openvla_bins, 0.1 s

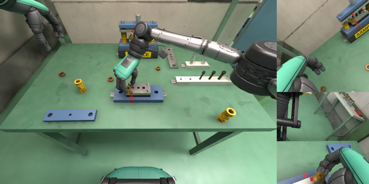R -44 -18 497, -1 63 78, -71 54 -45, 17, tips 15 29 124, 24 62 125, 6 61 125, -10 43 56, -22 42 51. L -286 -175 390, 0 63 78, 0 78 -63, 71, tips 15 -4 124, 24 -89 125, 6 -89 125, -10 -40 66, -21 -39 59. Base. Head 0 44. Camera 459, 0 -62 -79

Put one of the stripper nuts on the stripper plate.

128 128 128 128 153 160 6 128 128 128 128 128 128 128 128 128 128 128 128 128 128 128 128 128 128 128 128 128 187 128 128 128 128 128 128 128 128 128 128 128 128 128 128 128 128 128 128 128 128
